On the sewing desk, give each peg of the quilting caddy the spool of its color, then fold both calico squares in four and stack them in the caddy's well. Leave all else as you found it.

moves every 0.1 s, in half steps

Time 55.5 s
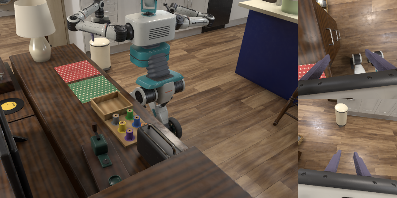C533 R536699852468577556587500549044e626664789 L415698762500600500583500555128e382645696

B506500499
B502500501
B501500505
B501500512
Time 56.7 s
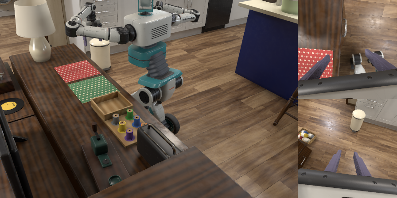C533 R496699855455577546572500570044e602664816 L402698738500600500567500575128e386645669

B505500566
R498500499 B506501570
B506501574
B506501577
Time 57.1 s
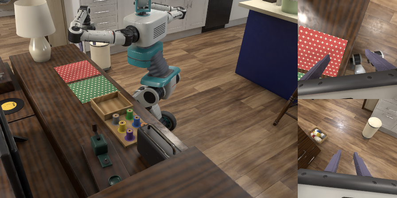C533 R463699850446577535555500584044e575664834 L397698715500600500549500587128e395645644

B506500579
B507500581
B507500583
L499500497 B507501584
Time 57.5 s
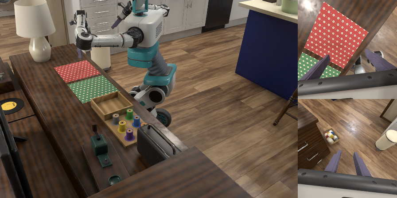C533 R427699835439577521532500595044e541664847 L397698688500600500526500597128e413645619

B506501584
L500500500 B506501583
B507500582
B507500581
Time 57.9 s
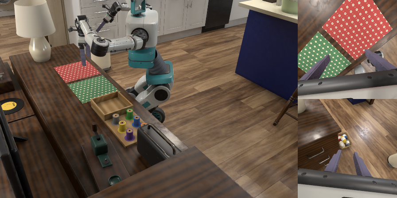C533 R397699811436577505508500600044e503664852 L404698661500600500501500600128e437645599

B506500579
B506501576
B506501573
B506500569
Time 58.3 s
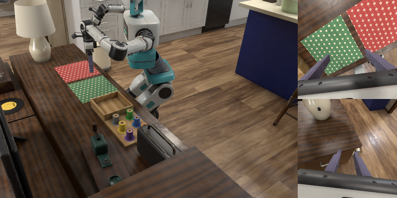C533 R375699784437577490485500599044e469664847 L417698639500600500478500597128e464645586

B505500565
B505500560
B505500555
B504500549
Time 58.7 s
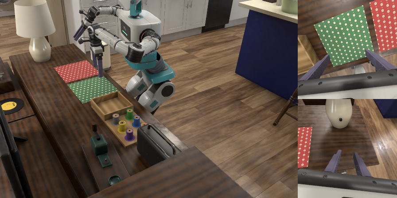C533 R362699759439577479467500595044e442664838 L429698624500600500461500592128e486645580

L499500502 B503500544
R501498503 B503500538
B503500531
B502500524
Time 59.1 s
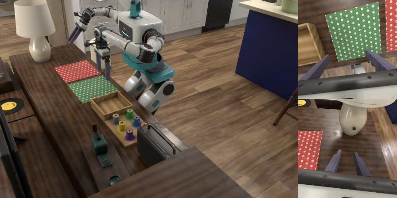C533 R357699744442577472457500590044e427664830 L438698617500600500451500587128e500645579

B501500517
R501500503 L499500502 B501500510
hold
hold
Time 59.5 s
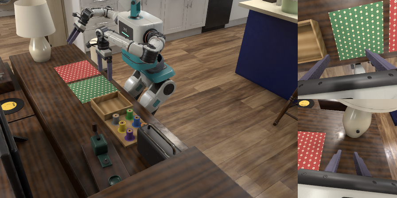C533 R356699740443577471455500589044e423664828 L440698615500600500449500586128e504645579

hold
hold
R501500496500500500496 L498500503500500500460
R501502477503500495500 L489502524500500500460
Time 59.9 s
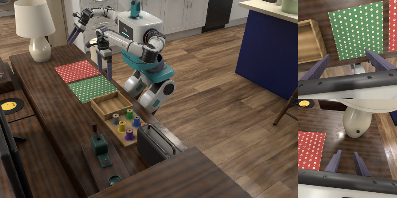C533 R356699740443577471455500589044e423664828 L440698616500600500449500586128e504645579

R503504452507498490500 L478504548499500502460
R505508424507496486500 L465506571
R507510406509496482500 L456506588498498503460
R508508397510496481500 L453508596499498504460
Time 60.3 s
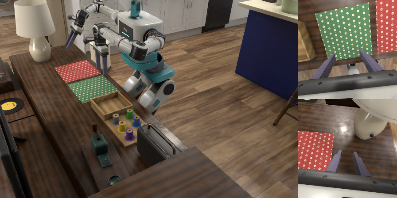C533 R357700722453585475453499588040e405649816 L432699633498600498448501585088e490644583

R509508396510496481500e419420387 L455508597499498504460e417484543
R508506397510494481500e434430382 L455506597499498504460e417484553
R507506399510494481500 L452506598499500504460e418486559
R509508398510496481500 L452508598501500503462
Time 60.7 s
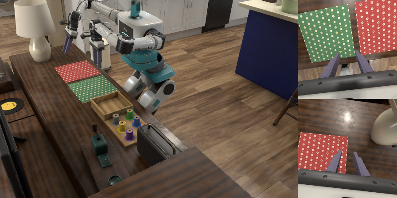C533 R359702700467593482450499587040e390634790 L422701654496600497447501585048e472641595

R510506397510496481500 L453508596499498504500
R508508397510494481500 L453508596
R508514400510494481500 L453508596499500504500
R508526415509496482500e492508392 L453510596499500504500
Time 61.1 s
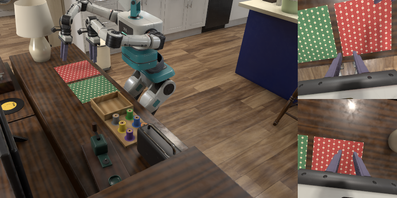C533 R361705678483598490447499585040e383632762 L412702676494600496446501584040e456640612

R506534432507496486500 L455514595499498504500
R503538452505496489500 L461524582499498504500e461504577
R502536468505498492500 L469536566499500504500e471512562
R499522483 L478540545e480514545
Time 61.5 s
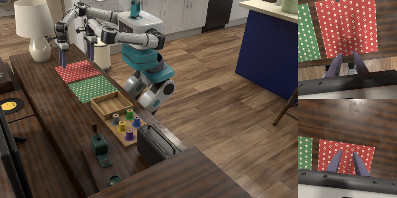C533 R362712668492600495446500584040e383636746 L404709692492600494446501584040e447641629

L484538528501500503500e487518527
R500500500 L492524516
hold
hold
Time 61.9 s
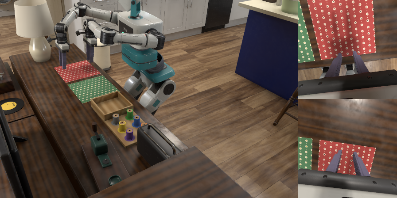C533 R362713668491599495446500584040e383636745 L403713695491599495445500584040e445644633

hold
hold
hold
R500520500 L498522499
R500542500 L498544496
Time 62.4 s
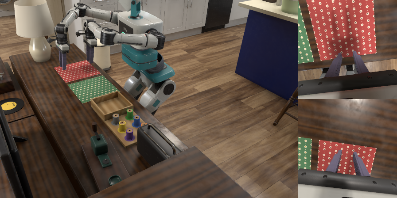C533 R362716668491599495446500584040e383637745 L402716695491599495446500584040e445644633

R499552502 L499550497
R500546500 L498542499
R500532500 L500534500
R500522500 L500522500
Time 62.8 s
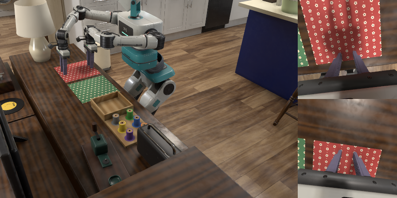C533 R362724668491599495446500584040e382642744 L402724695491599495446500584040e444650633

L500510500
L500504500
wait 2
R500504500498500499490 L500506500500500500490
R500506500498500499490 L500506500500500500490
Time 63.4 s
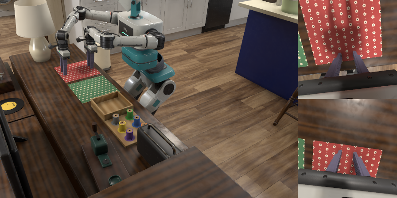C533 R362725668491599494446500584040e382643745 L402725695491599494446500584040e444650633

R500506500500500500490 L500506500500500500490
hold
R500506500501500498490 L500506500500500500490
R500506500501500498490 L500506500500500500490
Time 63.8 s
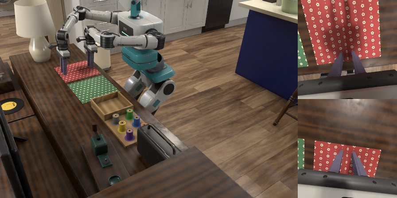C533 R361725668491599495446500584031e382643744 L402725695491599494446500584030e444650633

R500506500500500500490 L500506500500500500490
L500506500500500500490
R500506500500500500490 L500506500500500500490
R499506502500500500490 L500506500500500500495
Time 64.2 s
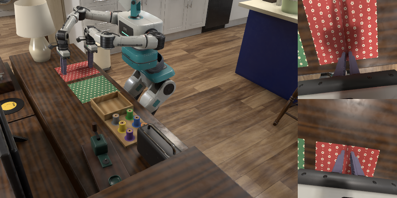C533 R362725668491599494446500584021e382643744 L402725695491599494446500584003e444650633

R500506500500500500490 L500506500500500500495
R500506500500500500490
L500506500500500500495
R499506502500500500495
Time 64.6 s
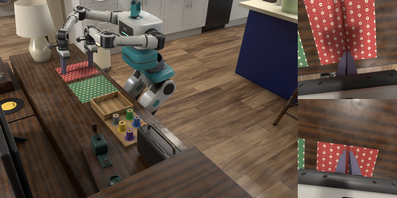C533 R362725668491599494446500584011e382643744 L402725695491599494446500584002e444650633

R499506502500500500495
R499506502501500498495
hold
hold
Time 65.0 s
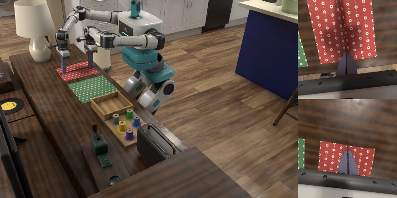C533 R362725668491599494446500584002e382643744 L402725695491599494446500584002e444650633

R500482500e503484502 L500484500
R500458500e506474506 L500458500
R500432500e507466507 L501432498
R500420500e508464505 L501420498
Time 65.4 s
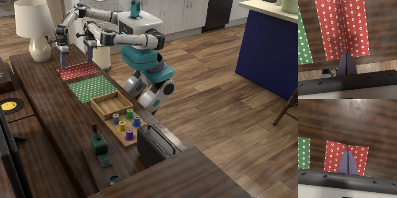C533 R361714668491599494446500584002e383638745 L402714695491599495446499584002e445646633

R500416500500500500500e509464504 L500418500
R500420500e511466502 L500420500
R500432500e510472499 L500432500
R501450498e508478498 L500450500
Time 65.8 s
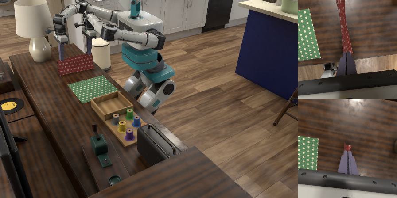C533 R362698668491599494446500584002e385631745 L402698694491599494446500584002e446638633

R501474498 L502474501
hold
hold
hold
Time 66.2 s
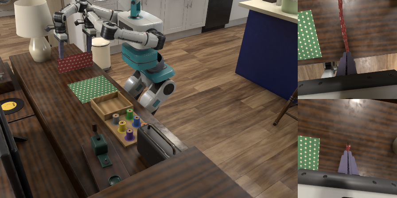C533 R362696668491599494446500584002e385629745 L402696695491599494446500584002e447636634

hold
R505510492508500505500 L504510491508500505500
R512520482518500512500 L510520481518500512500
R520528470527500518500 L518528469528500516500
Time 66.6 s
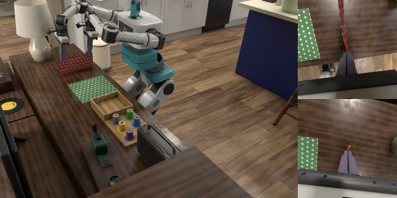C533 R363699665486599503446489583002e387629739 L404699692485599503446489583002e449638626

R523530465527500520500 L523532465530500517500e549540389
R526536460526500519500 L527534458526500515500e558540397
R530538455522500514500 L530536455522500514500
R531538453517500511500 L532540454517500511500
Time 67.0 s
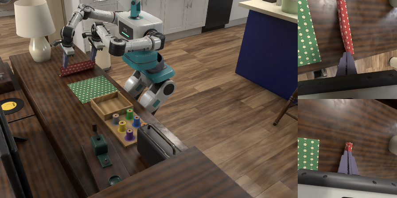C533 R369707656474594521449468579002e395632718 L410707683473594522449467579002e461647604

R531538453513500509500 L532538454513500506500
R527534458 L527534458
R520530465e528520461 L522530467
R510516481 L512518482500500500500
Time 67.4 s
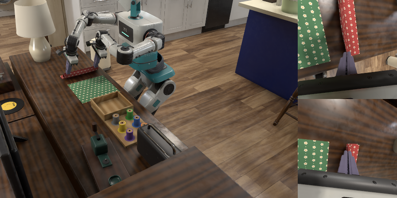C533 R375714648471592526450463578002e403639705 L416714674472592526449463578002e472655593

R504504493
hold
hold
R500500500
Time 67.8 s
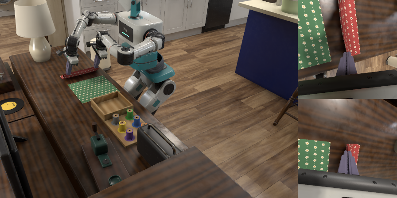C533 R375714648471592525449463578002e404639704 L416714674471592526449463578002e473655592

R500500500502500501538 L500500500500500500540
L500500500499500502540
L500500500500500500540
L500500500500500500540
